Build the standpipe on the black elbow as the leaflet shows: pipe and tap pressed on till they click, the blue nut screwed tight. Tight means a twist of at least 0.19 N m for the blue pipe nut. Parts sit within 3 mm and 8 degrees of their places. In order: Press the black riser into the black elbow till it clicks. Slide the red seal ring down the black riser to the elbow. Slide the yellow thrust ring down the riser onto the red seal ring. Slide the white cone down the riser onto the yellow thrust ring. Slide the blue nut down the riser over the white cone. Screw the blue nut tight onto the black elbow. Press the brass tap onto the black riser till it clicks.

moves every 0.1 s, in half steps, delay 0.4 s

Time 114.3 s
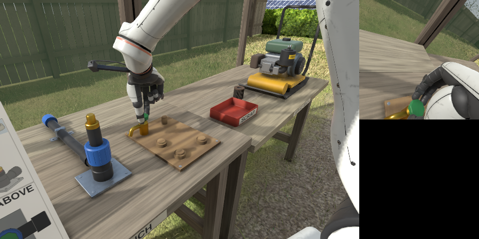C529 R466586415500600500495500600030t522541676i534592678m508593677r486557589l470556581e534476311

Rt504543483r500501496l500501497
hold
Rr500501497l500501497
R503488499499498502500
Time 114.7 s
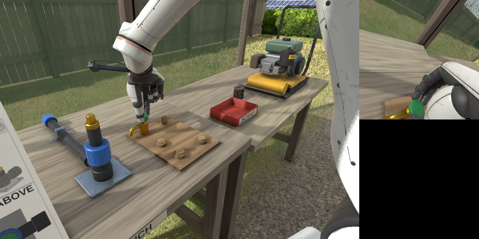C529 R466586415500600500495500600030t522541676i534592678m508593677r486558584l470558576e534476311

R503470499499496502500r499502499
R503440499500492500500
R503414499500486500500r500502499
R502400496500480500500
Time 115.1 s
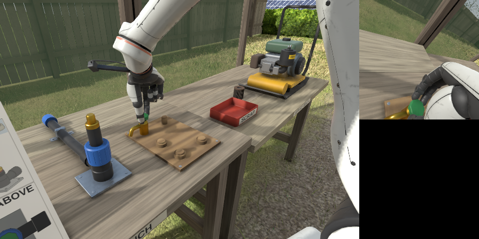C529 R466586415500600500494500600030t522541676i534592678m508593677r486558581l469559573e534476311

R500390491500474500500
R492396474500464500500
R487410454500452500500
R482432440500446500500
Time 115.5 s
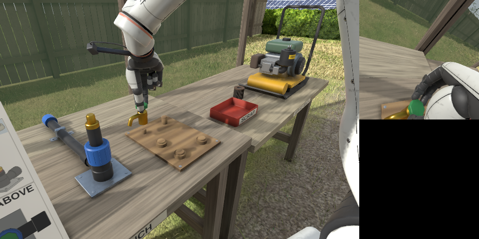C529 R466573414500600500486500599030t522541676i534592678m508593677r486560580l469559572e537474308

R477446432499444502500
R476456429497442501500
R477458427497442501500
R476458429497442501500
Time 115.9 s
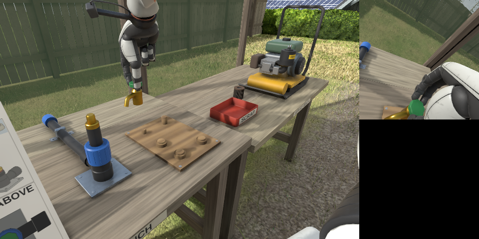C529 R464552407500600501457499591030t522541676i534592678m508593677r486561580l469559572e545470300

R476460429497442501500
R474464425496442500500
R473470421496442500500
R473476418496444500500
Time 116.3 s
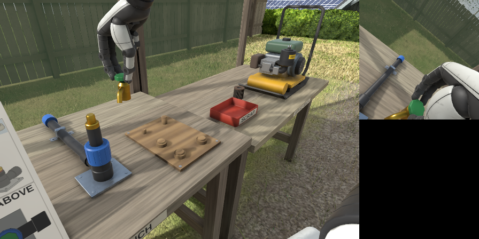C529 R459544394501600502427499568030t522541676i534592678m508593677r486561580l469559572e550469293

R472486416496448500500
R474496424496456500500
R481504442496468500500
R490504466496482500500
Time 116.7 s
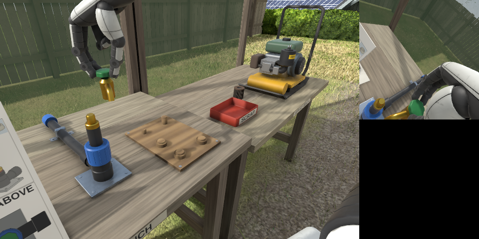C529 R452535376500600502403500526030t522541676i534592678m508593677r486561580l469559572e551468291

R498502486
R502500496
hold
R503500499
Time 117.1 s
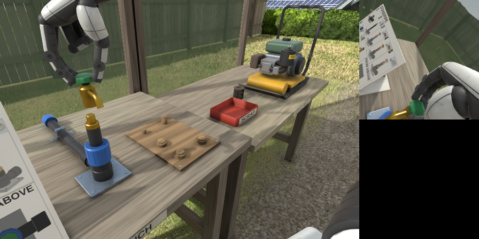C529 R447534363500600502400500499030t522541676i534592678m508593677r486561580l469559572e551468291

hold
hold
hold
R503498499
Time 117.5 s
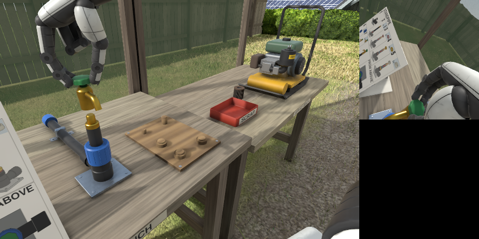C529 R447535361500600500400500496030t522541676i534592678m508593677r486561580l469559572e550468292

hold
R503498499
hold
R503500499500498500500
R504506500500496500500
R504514500500494500500
R503518499
R503516499500498500500
R503512499
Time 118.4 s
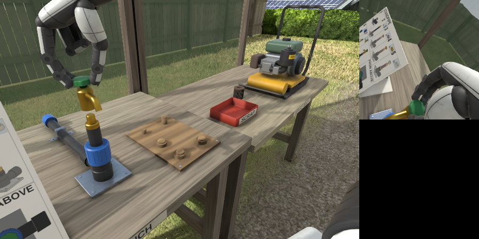C529 R447535361500600500400500495030t522541676i534592678m508593677r486561580l469559572e550468292

R503510499
R503510499
R503510499
hold
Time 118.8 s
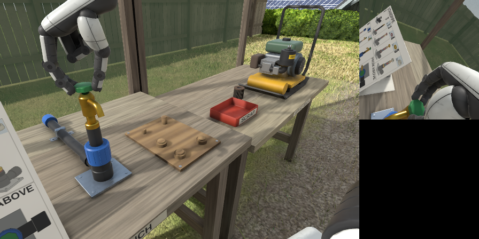C529 R447539361500600500400500493030t522541676i534592678m508593677r486561580l469559572e549468293

R502500501
hold
R503498499
hold
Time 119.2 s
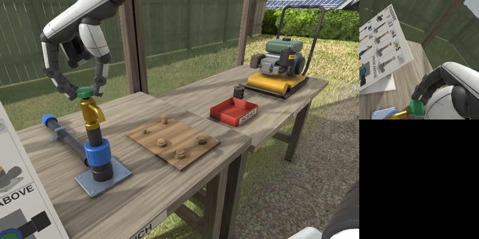C529 R447542361500600500400500492030t522541676i534592678m508593677r486561580l469559572e549469293

R503502499
R503506499
R503508499
R503508499
R503510499
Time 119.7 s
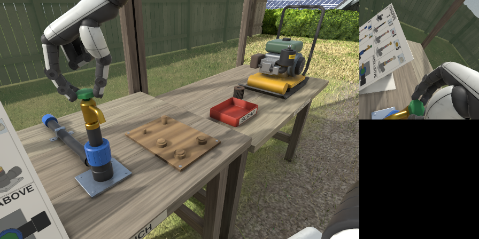C529 R447543361500600500400500492030t522541676i534592678m508593677r486561580l469559572e549469293

R503514499
R503518499
R503524499500498500500
R503528499
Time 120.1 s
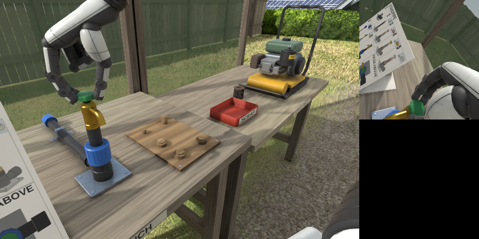C529 R447544361500600500400500492030t522541676i534592678m508593677r486561580l469559572e549469293

R504532502
R502536501
R500498500500500500500
R502498501
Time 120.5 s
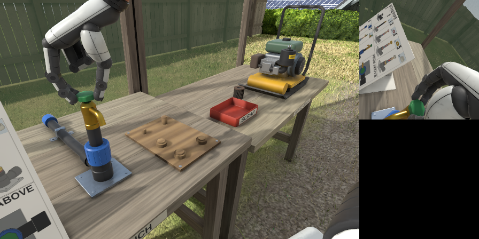C529 R447545361499600501400499492030t522541676i534592678m508593677r486561580l469559572e549468293

R502502501500500500500
hold
hold
hold
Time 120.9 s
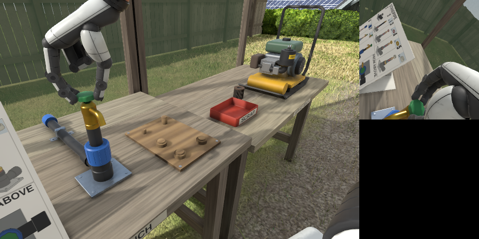C529 R447545361499600501400499492030t522541676i534592678m508593677r486561580l469559572e549469293

R503498499500500500500
R503496499
R503492499
R503490499500500500500
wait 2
R503496499t502523493i498488497m500489496
R503500499t500501500i500500501m500499500
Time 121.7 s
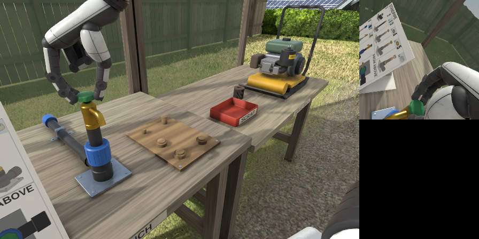C529 R447544361500600501400500492030t521541676i534592678m508594677r486561580l469559572e549469293

R504502500t500499500i500501500m500501500
Rt500499500i500501500m500501500
Rt500499499i500502499m500502499
R503498499t500498500i500502500m500502500
R503486499t500491500i499508500m500509500r500500504l501498504
R503468499t500487500i499514499m500514500r500498505l500498505
